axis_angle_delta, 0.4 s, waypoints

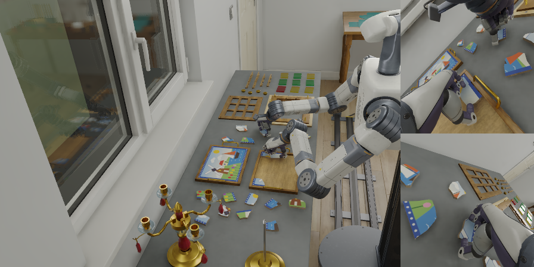R 541 -330 5, 0 0 -100, 56 -83 0, 30, tips 15 16 108, 16 78 109, 6 45 63, -10 42 56, -22 42 51. L 460 -118 13, 0 -2 -100, -96 27 0, 28, tips 16 -18 108, 16 -76 108, 6 -45 63, -10 -43 56, -22 -42 51. Base. Camera 313 1415 1126, 27 -81 -53, -96 -26 -9

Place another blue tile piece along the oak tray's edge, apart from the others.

right position: 0.0 0.0 0.0; rotation: 0.78 0.62 -0.05 0.1; gripper: 1.5; thumb: 0.1 1.2 -0.2; index: 0.2 -1.2 -0.3; middle: 0.0 0.0 0.1; ring: 0.0 0.0 0.0; little: 0.0 0.0 0.0
left position: 0.0 0.0 0.0; gripper: 3.4; thumb: -0.1 0.4 0.3; index: -0.1 -0.4 0.2; middle: 0.0 0.1 0.3; ring: 0.0 0.1 0.2; little: 0.0 0.0 0.1
base: 0.0 0.0 0.0
